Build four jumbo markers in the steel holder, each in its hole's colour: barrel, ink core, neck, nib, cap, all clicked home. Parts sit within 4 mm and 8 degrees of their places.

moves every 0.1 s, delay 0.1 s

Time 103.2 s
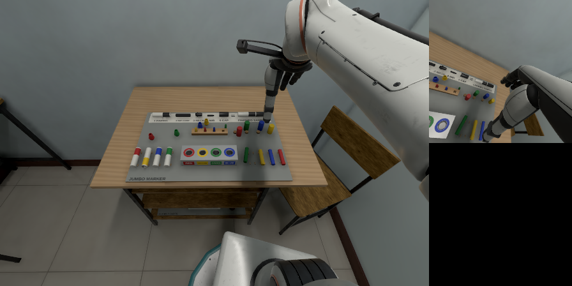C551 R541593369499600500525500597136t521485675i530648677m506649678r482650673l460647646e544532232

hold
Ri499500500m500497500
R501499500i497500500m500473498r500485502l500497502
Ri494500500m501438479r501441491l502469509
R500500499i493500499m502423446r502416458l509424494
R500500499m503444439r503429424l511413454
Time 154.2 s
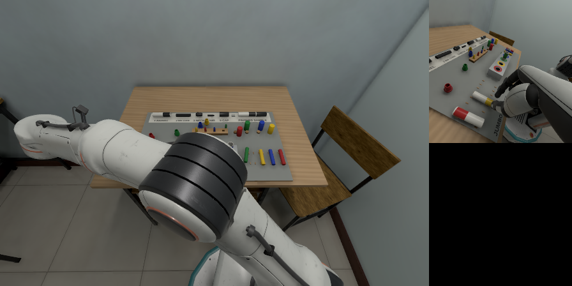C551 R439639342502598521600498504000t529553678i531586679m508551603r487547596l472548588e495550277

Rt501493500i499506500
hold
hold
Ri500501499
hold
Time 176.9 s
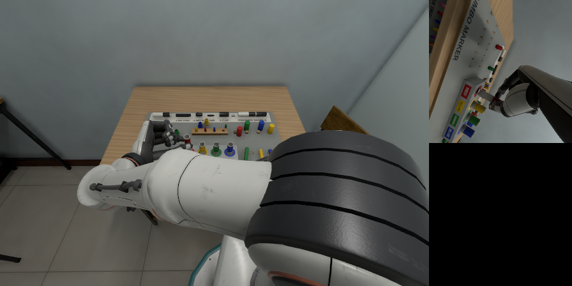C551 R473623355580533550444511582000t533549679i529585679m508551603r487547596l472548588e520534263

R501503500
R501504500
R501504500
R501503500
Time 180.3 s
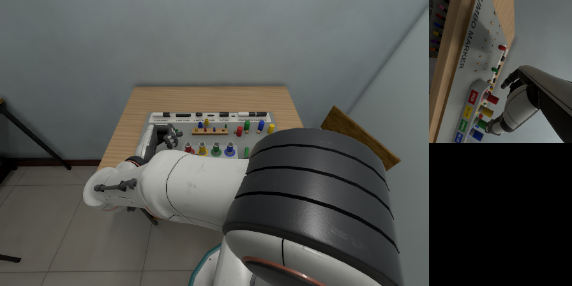C551 R474628355581537545449506586074t522500677i521629678m509561606r486557594l470556585e517536265

R512474502505513511500t500512500i500489500
R518477502506514511500t500512500i500489500
R522481501506515511500t500510500i500488491
R525485501506515511500t500509498i500488486
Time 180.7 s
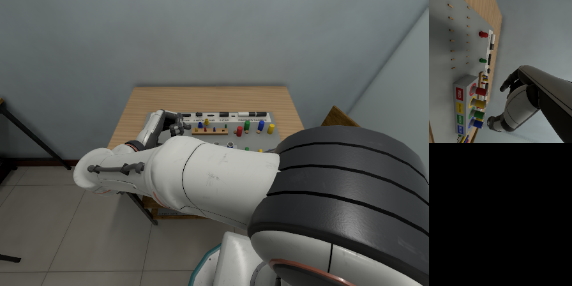C551 R480618355582548532468493594053t521514677i521615678m509561606r486557594l470556585e521534264

R527488502506514511500t500509492i502489480
R529492501506514510500t500510485i502490487
R529495501506514510500t500507486i502490493
R529498501506514511500t500504490i501491498
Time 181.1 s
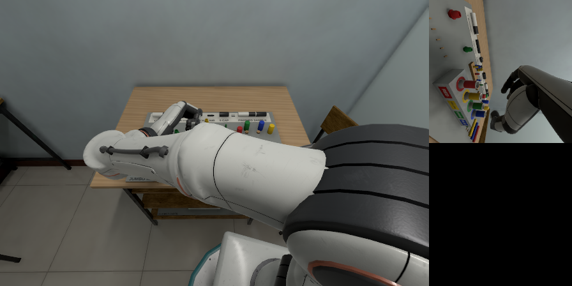C551 R489615351577560519491481598032t522527666i523599657m509561606r486557594l470556585e526533259

R530500501505514511500t501507491i501489499
R530501500505514510500t503512494i501495500
R530502500506514510500t502510496i500495500
R529504500506514511500t501508499i500497500
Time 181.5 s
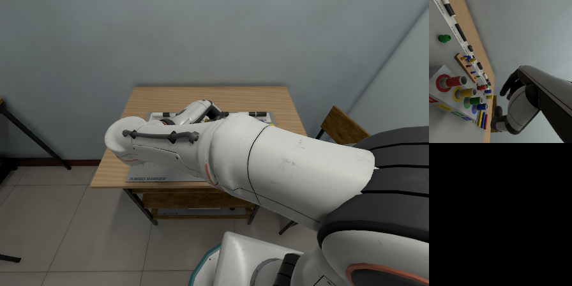C551 R501616351569572509516473595017t524537655i525589657m509561606r486557594l470556585e531532257

R529505500506514511500t500506500
R530505500506515511500t500498500
R529506500505514511500t501500499i501496499m500500498r499500498l500500498
R528507500505514510500t500502500i500499500m500501500r499500500l500499500
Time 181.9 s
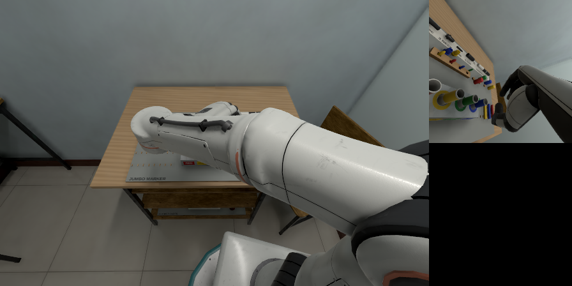C551 R513619351556583502541470586011t524541655i525586657m509561606r486557594l470556585e537531255

R529508499506514510500t500506500l500500501
R528508499506514511500t500502500r500500501l500500501
R528508499506514511500t500502499i500498499m500500499r500500499l500500499
R528509499506513511500t500501500i500501500m499500500r501500500l501500500
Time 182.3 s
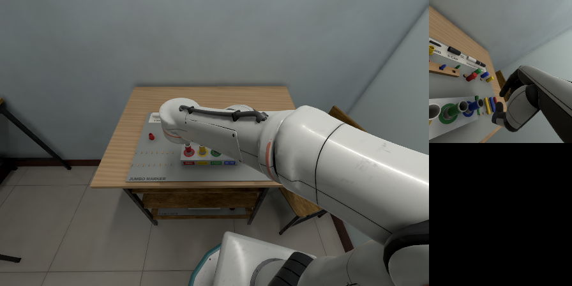C551 R525623351541591498564473572007t524545654i525585657m509562605r486557594l470556585e541531252

R528510498506513511500t500501500i500499500r500501500
R528510498505514510500t500503499i500497499m500500498r500501498l501500499
R527511498505514511500t500502500i500501500m500500501r499500500l500500501
R527511498506514511500i500501500m500500501l500500501
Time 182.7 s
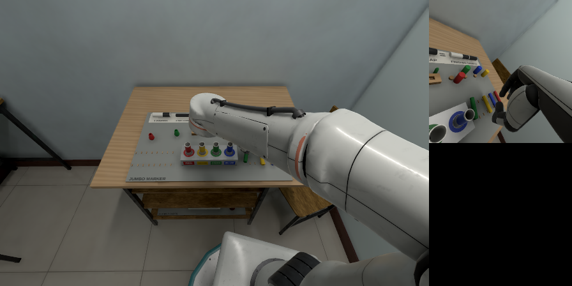C551 R536628351524597499581480555004t524547654i525584656m509562604r486558593l470555584e544531248

R527511498506514511500r500500501l500500501
R527512498506514510500
R527513498506514510500
R526514498506514511500
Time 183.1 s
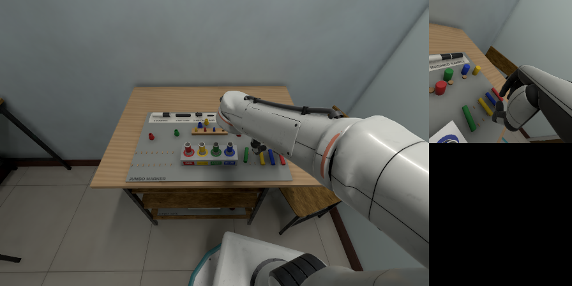C551 R546634351507600504594492534004t524548654i525585656m509562605r486557594l470555585e546531243

R525514498506514511500
R524514497506514510500
R523515497505514510500
R519515498505512509500
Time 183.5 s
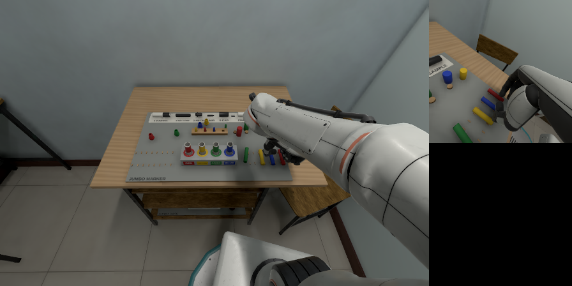C551 R556641350491599513599507513004t524548654i525585656m509562605r486557594l470555585e545531240

R515513498504510507500
R510509498502507504500
R506506499501503502500
R502504499501501501500
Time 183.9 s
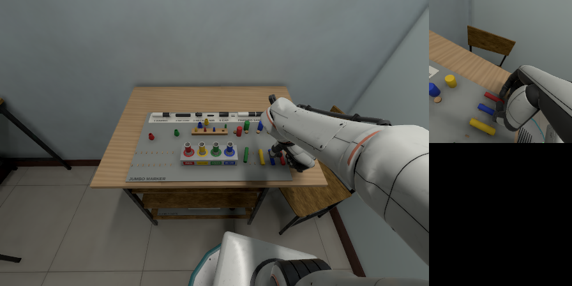C551 R561646350483597519599517501004t524548654i525585656m509562605r486557594l470555585e544531241

R501502499
hold
hold
hold
R501500501500501499500
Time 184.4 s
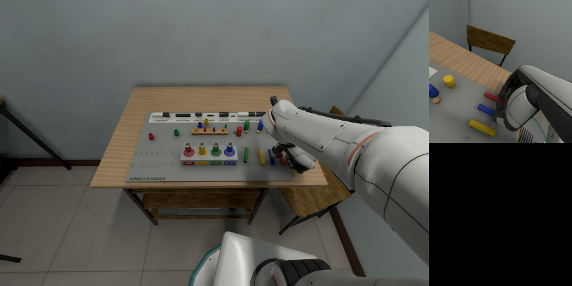C551 R562647350483596520598518500004t524548654i525585656m509562605r486557594l470555585e544531241

R502502503
R502504503501500499500
R502505502
R501507501
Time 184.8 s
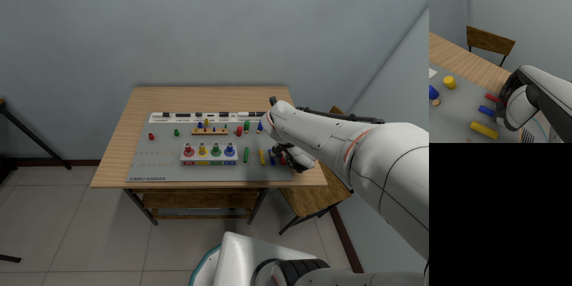C551 R563648351484596521599516500004t524548654i525585656m509562605r486557594l470555585e544531243

R501508500
R500507500
R500505500
hold
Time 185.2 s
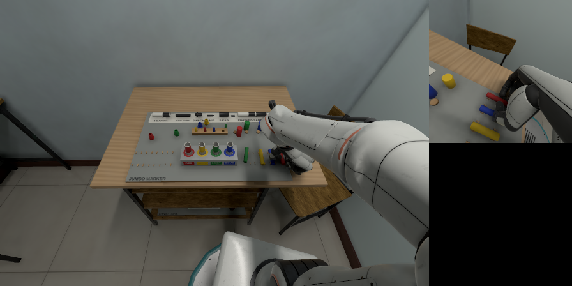C551 R563651352484596521599516500004t524548654i525585656m509562605r486557594l470555585e543531245

R501501499
hold
R500500500
hold
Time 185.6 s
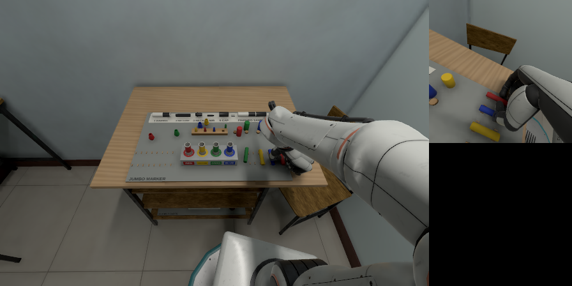C551 R563652352484596521599516500004t524548654i525585656m509562605r486557594l470555585e543531246

hold
hold
hold
Rt500502500i500498500
Rt500505500i500495500
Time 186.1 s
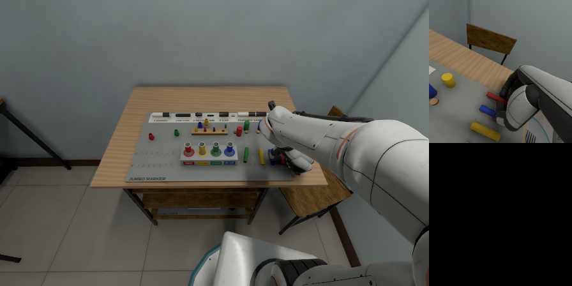C551 R563652352484596521599516500004t524548654i525585656m509562605r486557594l470555585e543531246

hold
Ri501495500
Rt500499500i500499499
Rt500501499i500497498m500500498r500500498l500500498
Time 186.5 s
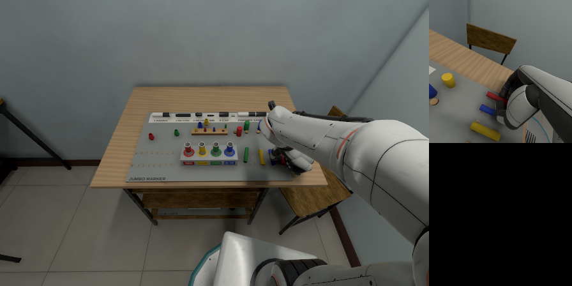C551 R563652352484596521599516500000t524551655i526582657m509562605r486557594l470555585e543531246

Rt500502498i500497498m500500495r500500496l501500496
Rt501504499r500500496
Rm500500495r500500496l501501496
Rm500500496r500501496l500501497
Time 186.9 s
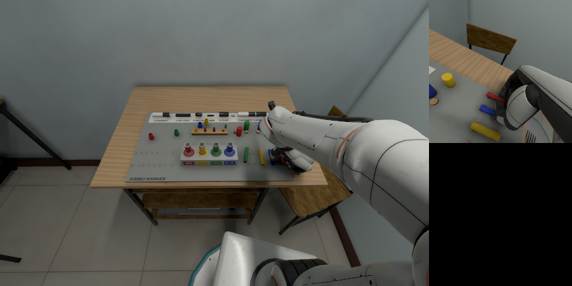C551 R563652352484596521599516500000t525551654i526581656m509562601r486557590l470556581e543531246

Rt500503499i500497499m500500496l500501497
R501499499r500501497l500501498
R501493499r499501498
R500486500499500499500
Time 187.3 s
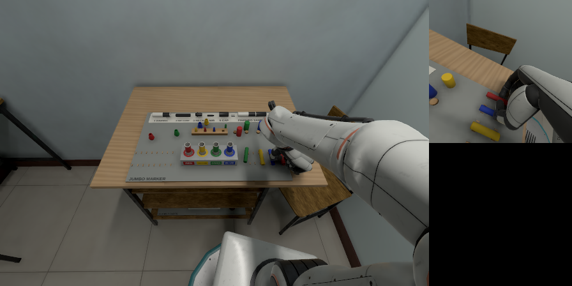C551 R563652352484596521599516500000t524552654i526581656m509562596r486558586l470557578e543531246

R497479501497497496500
R493476502494493493500
R487475502492491491500
R482476503490489490500
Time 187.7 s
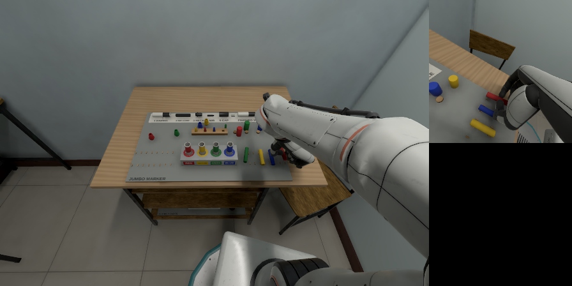C551 R561642352490598514599509506000t524552654i526581656m509562596r485558585l469557577e544531243

R477477503489488489500
R474479503489489488500
R473482503489489488500
R472484503489488489500
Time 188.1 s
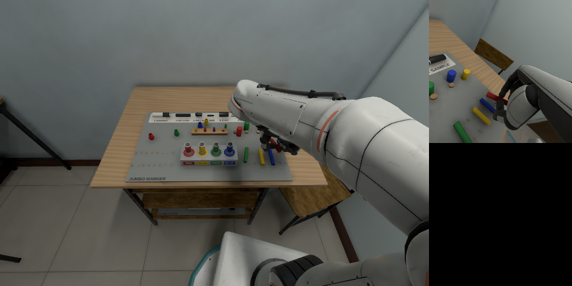C551 R553634352505600501598495520000t524552654i526581656m509562596r485558585l469557577e544531248

R471484503489488489500
R471486503489489489500t501504498m500501499
R471487502489489489500
R470488502489488490500
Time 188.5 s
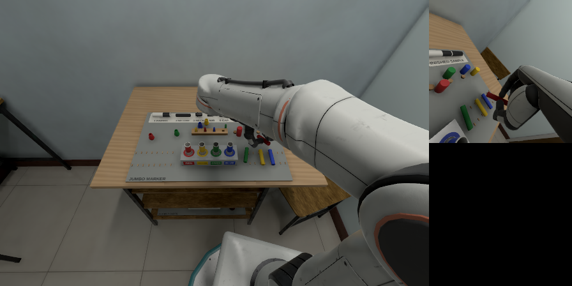C551 R540626352526595486590482540000t525552654i526581657m509563596r485558585l469557577e540531256

R469488502489488490500
R469489502489489489500t501504498i501496498m500500499r500501498l501500498
R469490501489489488500t501505498i501495498m500500497r500501497l501501497
R469491501489489489500
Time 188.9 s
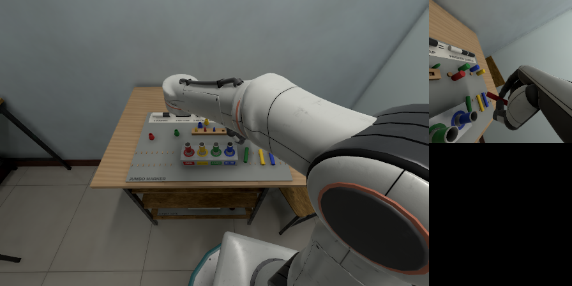C551 R527620353545586477577475559000t525552654i526581656m509563595r486559584l469558576e533533264

R469491501489488489500t501506498m500501496r500501497l500501497
R469492501489488489500
R469493501489489489500i501494497m500501497r500502498
R468493500489489489500
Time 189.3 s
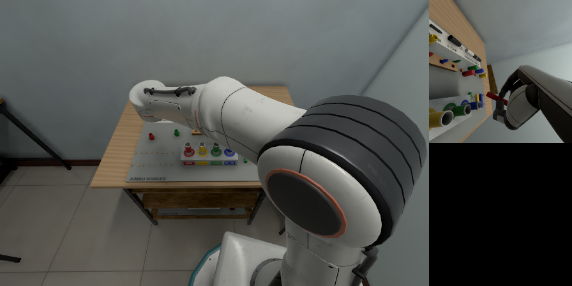C551 R514616353563573474561474575000t525552655i526581657m509564590r486560581l469559573e524536270

R468494500489489488500
R468495500489489488500
R469496500489489489500
R468496499489488489500
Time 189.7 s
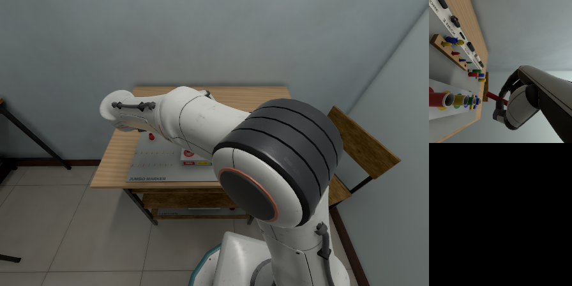C551 R505612357577558475545477586000t525552655i526581657m509564589r486561580l469559573e515540279

R468497499490488489500
R468499499490489489500
R469501499489489489500
R470503499489489489500
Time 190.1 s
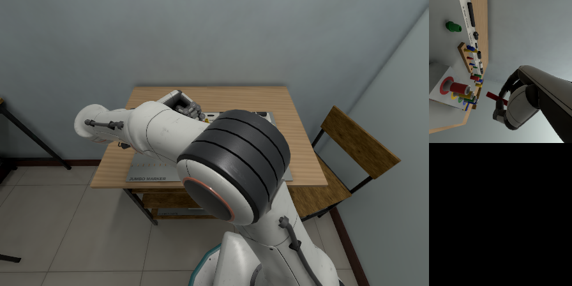C551 R489610357591538483523487596000t525552655i526581657m509564589r486561580l469559573e505545281

R475506499491490490500
R481510499493492492500
R490509499496495495500
R496507499498497498500
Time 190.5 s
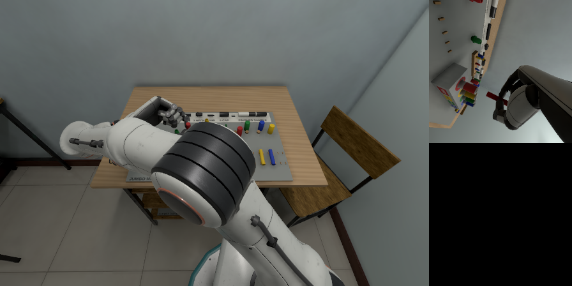C551 R479612358597522492509498600000t525552655i526581657m509564589r486561580l469559573e497550281

R500505500
R501502500499499500500
R501500500
hold
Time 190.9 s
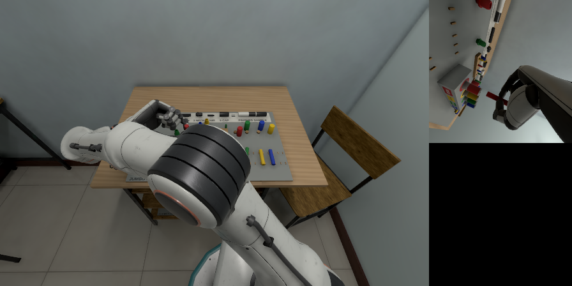C551 R479614358598521494507499600000t525552655i526581657m509564589r486561580l469559573e496551281

hold
R500500498
R498501496
R498504495
R499505496
R500503497
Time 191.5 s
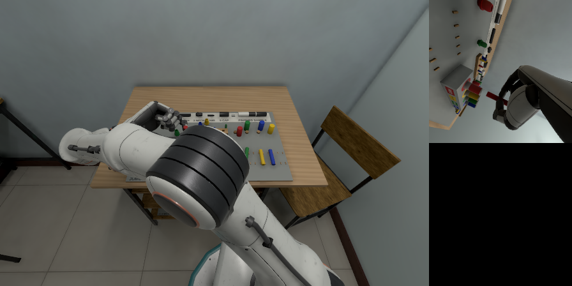C551 R478615357598521494506499600000t525552655i526581657m509564589r486561580l469559573e495551281

R500501498
hold
hold
hold
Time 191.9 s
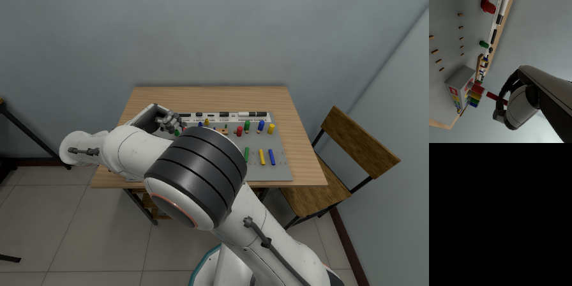C551 R477616356598521494506499600000t525552655i526581657m509564589r486561580l469559573e495551281

R500502499500500499500
R500504499
R500505499
R501504500
R501504500
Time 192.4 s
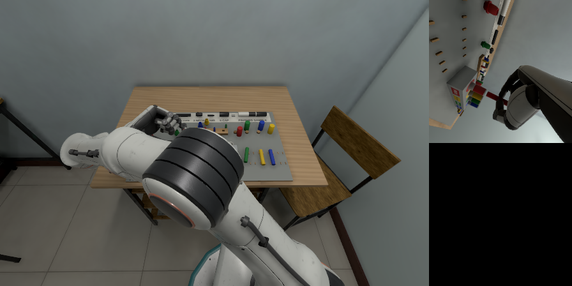C551 R477618356598520494507499600000t525552655i526581657m509564589r486561580l469559573e494552281

R501504499
R501503499
Rt500506497i501495498r499501499l500501499
hold
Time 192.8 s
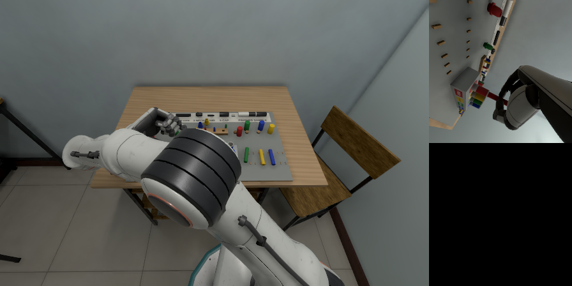C551 R477619356598520494507499600000t525552655i526581657m509564589r486561580l469559573e493553282

hold
R502503500501500500500
R502508501
R502512501501500499500
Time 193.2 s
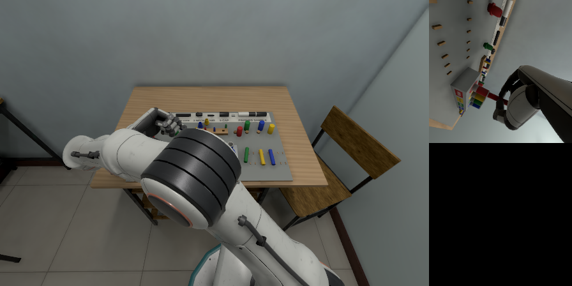C551 R477620356598520494507499600000t524552654i526581657m509564589r485562579l468560572e493553282

R501514500
R501512499500500500500
R501508499
R501504500
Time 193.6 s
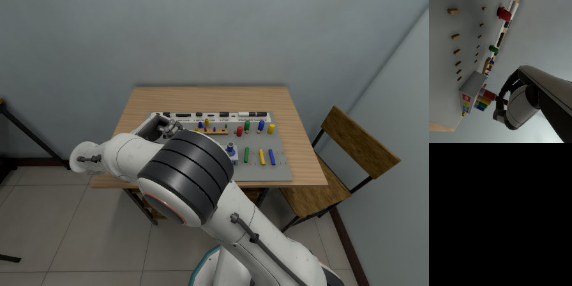C551 R478626356598519494507498600000t524552654i526581657m509564589r485562579l468560572e491556283

hold
hold
R501499499
Rt501505497i501496498
R501499499500499500500t500502499i500499499
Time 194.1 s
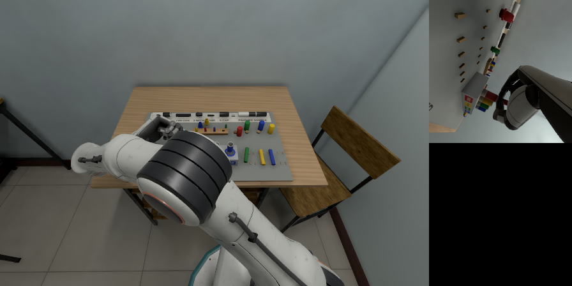C551 R478627356598519494507498600000t524552654i526581657m509564589r485562579l468560572e491556283

Rt500499500i500501500
Rt500498500i500501500
Rt500497500i500502500
Rt500497500i500503500
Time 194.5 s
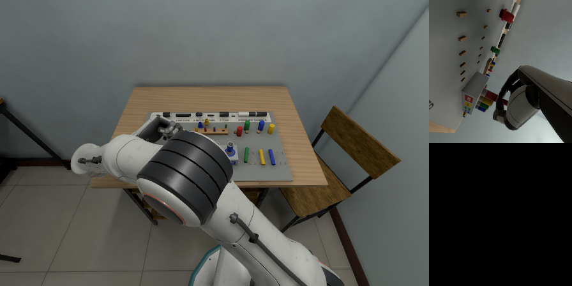C551 R478627356598519495506498600001t524551654i526582657m509564589r485562579l468560572e491556283

Ri499503500m500498506r500497504l501498504
Rm500497510r500498504l500499505
Rt500499500m500497511r500497509l501498505
Rm500500505r500499506l501498507
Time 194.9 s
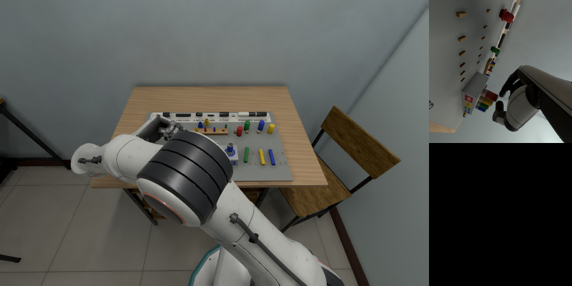C551 R478627356598519495506498600004t524549654i525585657m509562595r485559583l468558575e491556283

R501498500m500500503r500499504l501499504
R502492500501501502500m500500503r500500503
R504486500503503504500m500500503r500500503l501500502
R509483500506506506500m500500503
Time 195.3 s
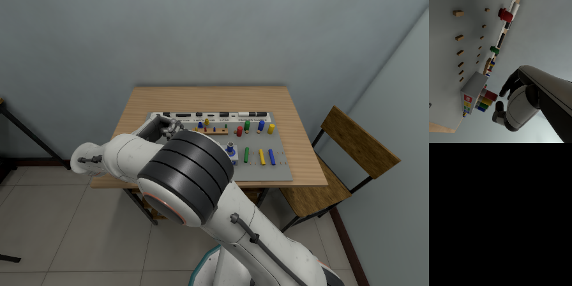C551 R478626356598520494506498600004t524548654i525586657m509561601r485558589l469557581e492555283

R515484500507508508500m500501503r500500503
R522486501509510510500l500499502
R527488501510511511500r500499502
R529491501510511511500l501499501
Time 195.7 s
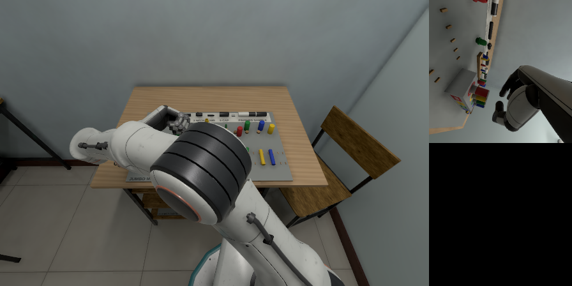C551 R483620356593533486519489598004t524548654i525586657m509561605r486558593l469556583e498550282

R529494500510511511500l501500501
R530497500510512512500
R530499500510511512500
R530500500510511511500
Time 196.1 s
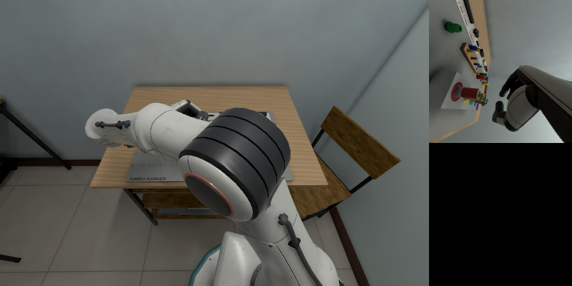C551 R494618356584549478535480591005t524548654i525586657m509561605r486557594l470556584e507544282

R530501499510511511500
R530502499510511511500
R530502498511511511500
R529503498511511511500
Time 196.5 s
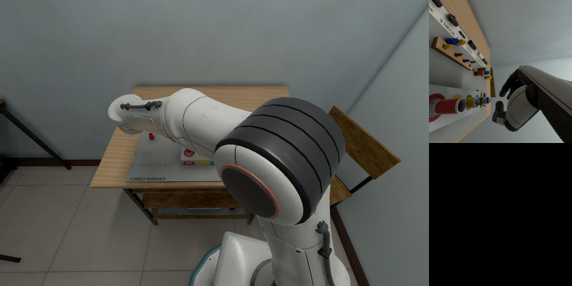C551 R507620356568569473557475578005t524548654i525586657m509561605r486557594l470556585e517539279

R529504498510511512500
R529505499510511512500
R529506498510511511500
R529506498510511511500
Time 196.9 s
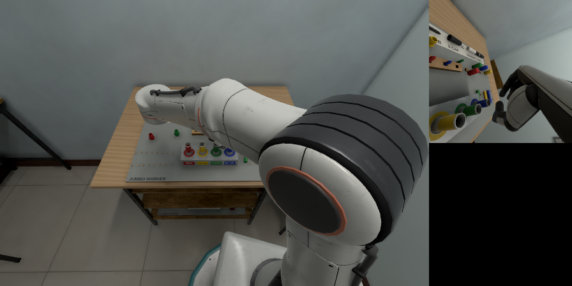C551 R517624352549583475574475563005t524548654i525586657m509561605r486557594l470556585e525535270

R528507497510510511500
R529508497511511511500
R528508497511511511500
R528509497510511511500
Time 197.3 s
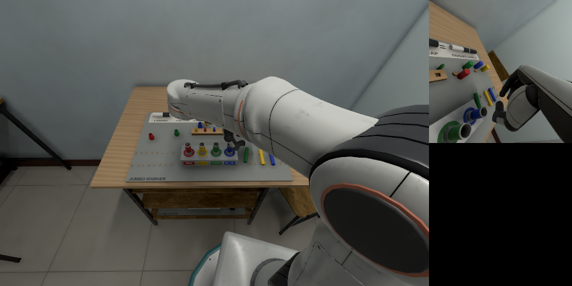C551 R528628351530594482587481546005t524548654i525586657m509561605r486557594l470556585e534532263

R527510497510511511500
R527511497511511511500
R527512497511511511500
R526513496510511511500
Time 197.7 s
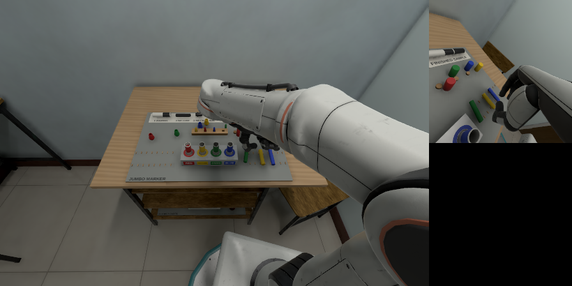C551 R538633351511599494596492528005t524548654i525586657m509561605r486557594l470556585e541531254

R525514496510511511500
R524516496510511511500
R520517496510510510500
R515516497508509508500
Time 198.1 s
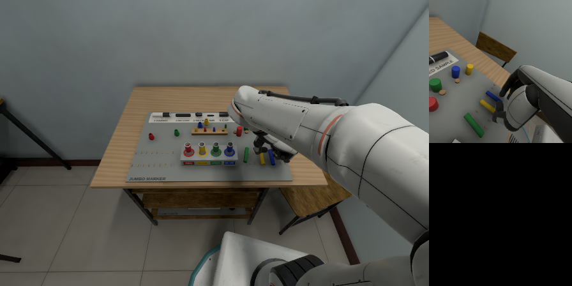C551 R547639351495600507599504513005t524548654i525586657m509561605r486557594l470556585e544531246

R510514497506507506500
R505509498504504504500
R502505498
R501503499501501500500
